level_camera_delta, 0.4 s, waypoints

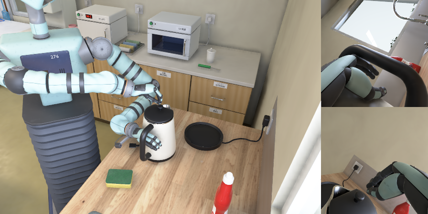R 4 534 804, 54 82 19, 84 -52 -15, 0, tips 12 35 104, 18 42 105, 3 41 105. L 1 690 712, 80 47 -39, -25 83 50, 30, tips 13 -19 104, 18 -60 105, 3 -62 106. Camera 796, 2 57 82, 100 -3 0

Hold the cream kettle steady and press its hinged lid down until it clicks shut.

R506524514501500500500t501502499i500498500m500500500 L500498500504500499507t492507500i501498500m500500499
